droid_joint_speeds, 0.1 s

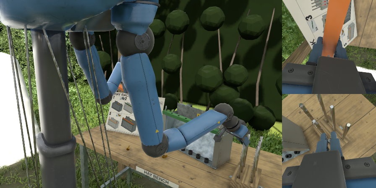R joints 12 8 103 0 -67 0, 620 -326 243, 69 -14 -71, -20 -98 0, 11. L joints 33 23 107 0 -113 -118, 502 493 317, 24 15 -96, -96 -8 -25, 30. Torso joints 773. Base. Camera -283 -752 687, 57 78 -26, 81 -58 3

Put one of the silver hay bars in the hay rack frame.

[0.00, 0.10, 0.28, 0.00, -0.37, 0.00, 1.00, 0.01, 0.00, 0.01, 0.01, 0.00, -0.01, 1.00, 0.000, 0.000, 0.000, 0.00]
